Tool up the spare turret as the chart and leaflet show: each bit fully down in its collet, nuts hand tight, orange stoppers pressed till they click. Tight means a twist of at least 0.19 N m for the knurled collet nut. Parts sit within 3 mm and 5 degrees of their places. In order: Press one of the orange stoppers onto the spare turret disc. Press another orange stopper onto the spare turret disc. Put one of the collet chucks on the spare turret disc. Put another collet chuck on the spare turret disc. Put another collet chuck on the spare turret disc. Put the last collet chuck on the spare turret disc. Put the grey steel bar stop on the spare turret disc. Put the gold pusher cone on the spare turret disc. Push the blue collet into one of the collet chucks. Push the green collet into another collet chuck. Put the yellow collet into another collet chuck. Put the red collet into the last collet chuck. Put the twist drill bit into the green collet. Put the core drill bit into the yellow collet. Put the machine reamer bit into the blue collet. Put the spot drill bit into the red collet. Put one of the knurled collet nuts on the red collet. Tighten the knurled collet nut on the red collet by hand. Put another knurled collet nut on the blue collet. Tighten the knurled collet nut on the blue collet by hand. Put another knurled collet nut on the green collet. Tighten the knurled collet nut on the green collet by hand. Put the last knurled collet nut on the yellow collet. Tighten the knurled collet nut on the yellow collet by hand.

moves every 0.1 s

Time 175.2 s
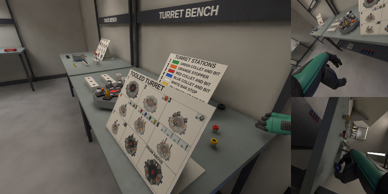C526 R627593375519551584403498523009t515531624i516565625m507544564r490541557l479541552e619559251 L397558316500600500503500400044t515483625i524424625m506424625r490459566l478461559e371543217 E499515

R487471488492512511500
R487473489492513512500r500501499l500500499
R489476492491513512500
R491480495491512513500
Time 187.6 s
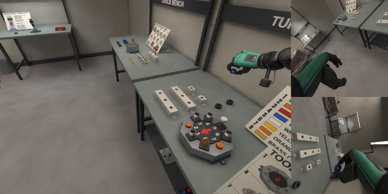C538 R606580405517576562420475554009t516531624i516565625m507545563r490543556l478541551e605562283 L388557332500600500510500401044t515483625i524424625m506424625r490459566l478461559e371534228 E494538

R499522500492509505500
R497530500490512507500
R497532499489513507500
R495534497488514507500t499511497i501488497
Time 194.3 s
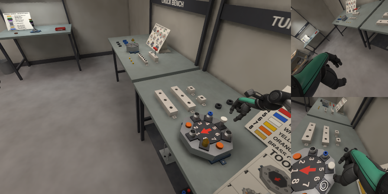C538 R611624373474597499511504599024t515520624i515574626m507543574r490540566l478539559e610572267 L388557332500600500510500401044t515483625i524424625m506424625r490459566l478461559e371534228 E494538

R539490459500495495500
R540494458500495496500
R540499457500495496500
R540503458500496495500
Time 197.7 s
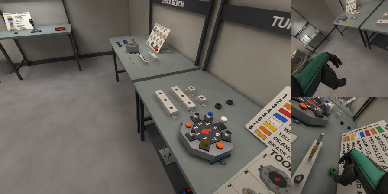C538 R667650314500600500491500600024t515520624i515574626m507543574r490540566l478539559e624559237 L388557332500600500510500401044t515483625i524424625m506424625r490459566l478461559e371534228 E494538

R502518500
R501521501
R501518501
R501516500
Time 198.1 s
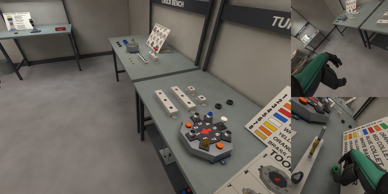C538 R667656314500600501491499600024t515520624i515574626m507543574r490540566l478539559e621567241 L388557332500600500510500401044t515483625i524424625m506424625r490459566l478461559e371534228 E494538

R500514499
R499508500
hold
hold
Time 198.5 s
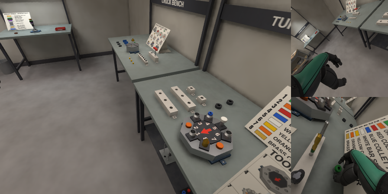C538 R667661314500600501491499600024t515520624i515574626m507543574r490540566l478539559e619570243 L388557332500600500510500401044t515483625i524424625m506424625r490459566l478461559e371534228 E494538

hold
hold
Rt500505500i500494500
hold
Ri500493499
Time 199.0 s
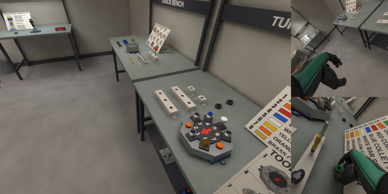C538 R667661314500600501491499600017t515524624i515569626m507543574r490540566l478539559e619570243 L388557332500600500510500401044t515483625i524424625m506424625r490459566l478461559e371534228 E494538

Rt500504500i500493499
Rt500504500i500494500
Rt500504500
Rt500504500i500501500
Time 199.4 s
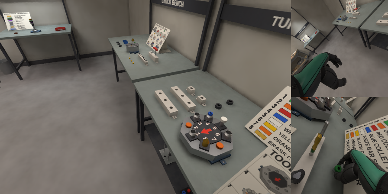C538 R667661314500600501491499600012t515527625i515564626m507543574r490540566l478539559e619570243 L388557332500600500510500401044t515483625i524424625m506424625r490459566l478461559e371534228 E494538

Rt500503499i500496499
Rt500507498i501491497m500500498r500500498l501500498
Rt501511497i502486496m500500497r500500497
R499494502t501512497m500500497l501500497
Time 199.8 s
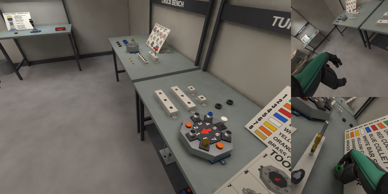C538 R667661314500600501491499600010t515528624i515562625m507543572r490540564l479539558e619570243 L388557332500600500510500401044t515483625i524424625m506424625r490459566l478461559e371534228 E494538

R496482506t501513497m500500497r500500497
R488472516m500500497r500500497l500500498
R478469527501499500500m500500497r500500497l500500498e514468497
R471469535501498500500m500500497r500500497l500500498
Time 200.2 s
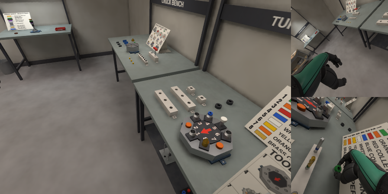C538 R662651321501600501490499600010t515528624i515562625m507544569r490540561l479539555e623561240 L388557332500600500510500401044t515483625i524424625m506424625r490459566l478461559e371534228 E494538

R468471538500497500500
R468471539500496500500m500500497r500501497l500501498
R469472539500496501500
R469473539500496501500m500500497l500501498
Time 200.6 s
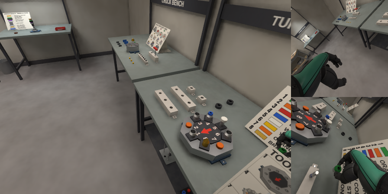C538 R648638338500600501485499599010t515528624i515562625m507544565r490541558l479540553e626551245 L388556332500600500510500401044t515483625i524424625m506424625r490459566l478461559e371534228 E494538

R468473538500497500500m500501498r499501498
R465474537500497500500
R462476535500497500500m499501499l500501499
R458480532500497500500
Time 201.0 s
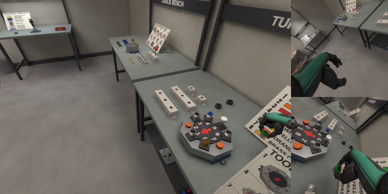C538 R632628353500600500480500598011t515528624i515562625m507545563r490541556l478541551e624552251 L388556332500600500510500401044t515483625i524424625m506424625r490459566l478461559e371534228 E494538

R455482528501497500500r500502499
R452485524501497500500
R449488520500497500500
R446492514500497500500
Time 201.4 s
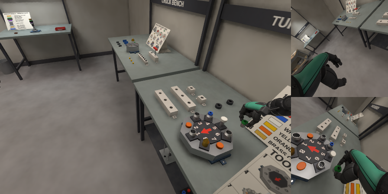C538 R615623362500600500476500597011t515528624i515562625m506545563r490543556l478542551e622557257 L388556332500600500510500401044t515483625i524424625m506424625r490459566l478461559e371534228 E494538

R445495510500497500500
R444498505500496501500
R443501502500496501500
R444503499500496500500
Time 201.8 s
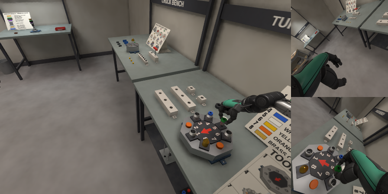C538 R591622365500600500471500596011t515528624i515562625m506545563r490543556l478542551e619562260 L388556332500600500510500401044t515483625i524424625m506424625r490459566l478461559e371534228 E494538

R444505498500496500500
R445507497500496500500
R445509497500497501500e485517512
R453511498500498501500e485515511
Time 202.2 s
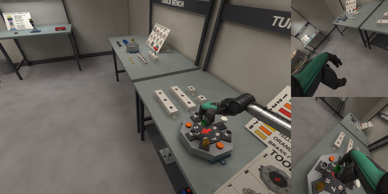C538 R565625364500600500466500594011t515528624i515562625m506545563r490543556l478542551e613570265 L388557332500600500510500401044t515483625i524424625m506424625r490459566l478461559e371534228 E494538

R467513499
R482512499500499500500
R493506499
hold
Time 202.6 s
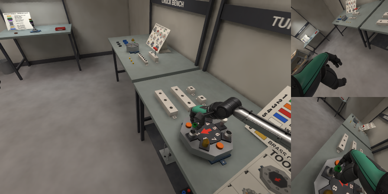C538 R559630363500600500465500594011t515528624i515562625m506545563r490543556l478542551e609574267 L388557332500600500510500401044t515483625i524424625m506424625r490459566l478461559e371534228 E494538

hold
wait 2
R499501499
R499503499499500499500
R499505498
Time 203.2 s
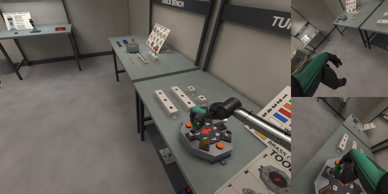C538 R558630363500600499465500594011t515528624i515562625m506545563r490543556l478542551e609574267 L388557332500600500510500401044t515483625i524424625m506424625r490459566l478461559e371534228 E494538

R499505498499500499500
R499505498
R500505499
R500506500
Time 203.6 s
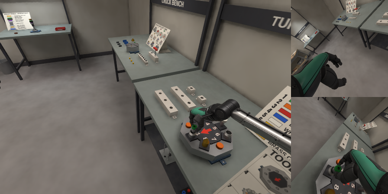C538 R558632362501600499465502594011t515528624i515562625m506545563r490543556l478542551e608575267 L388557332500600500510500401044t515483625i524424625m506424625r490459566l478461559e371534228 E494538

R500506500
R500506500
R500505500
R500505500
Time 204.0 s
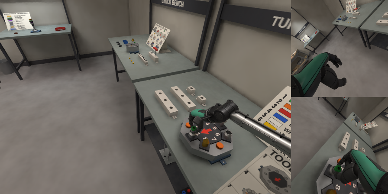C538 R558635363501600498465502594011t515528624i515562625m506545563r490543556l478542551e608576267 L388557332500600500510500401044t515483625i524424625m506424625r490459566l478461559e371534228 E494538

R500505499
R500506499
R500505500
R500504500
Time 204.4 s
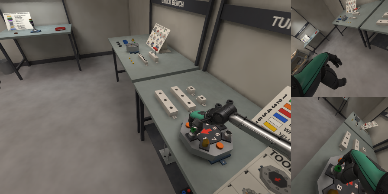C538 R558638362501600499465502594011t515528624i515562625m506545563r490543556l478542551e607577267 L388557332500600500510500401044t515483625i524424625m506424625r490459566l478461559e371534228 E494538

R500503500
hold
hold
hold
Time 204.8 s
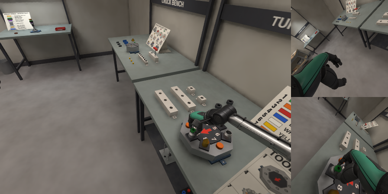C538 R558638363501600499465502594011t515528624i515563625m506545563r490543556l478542551e607577267 L388557332500600500510500401044t515483625i524424625m506424625r490459566l478461559e371534228 E494538

R500500500t501507498i501493498
Rt500501500i500499500
Rt500499500i500501500
Rt500499500i500502500
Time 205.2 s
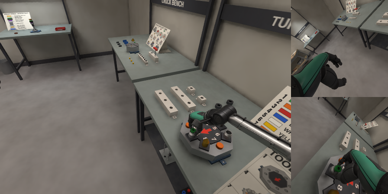C538 R558639363501600499465502594012t515527624i515563625m506545563r490543556l478542551e607577267 L388557332500600500510500401044t515483625i524424625m506424625r490459566l478461559e371534228 E494538

Rt500498500i500502500
Rt500497500i500502500
Rt500493500i500509500m500500502r500499502l500499501
Rt500494500i500508500m500500504r500498506l501498505
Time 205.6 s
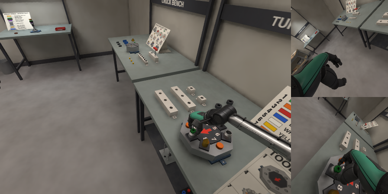C538 R558639363501600499465502594016t515525624i515566625m506545563r490543556l478542551e607577267 L388557332500600500510500401044t515483625i524424625m506424625r490459566l478461559e371534228 E494538

Rm500500507r500499504l500499504
Rm500500506r500497504l500499503
Rm500500506r500498504l500500502
Rm500500502
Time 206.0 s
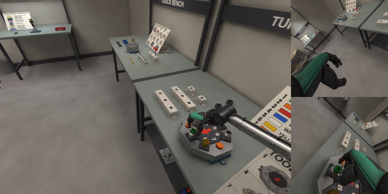C538 R558639363501600499465502594025t515520624i515574625m506544571r490540562l478540556e607577267 L388557332500600500510500401044t515483625i524424625m506424625r490459566l478461559e371534228 E494538

R500492500m500500502l501500502
R500477500500501500500m500500502r500500502
R501461501l500500502
R500450500500502500500r500501501l500500502
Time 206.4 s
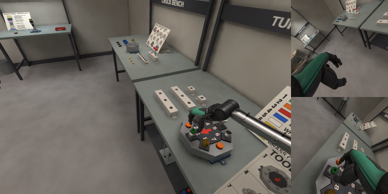C538 R558632363501600499466501594025t515519624i515574625m506544573r490539565l479540557e609574267 L388557332500600500510500401044t515483625i524424625m506424625r490459566l478461559e371534228 E494538

R500444500500503500500m500499501r500501501
R500442500500503500500
R500441501500502500500l501499501
R499442500499502500500
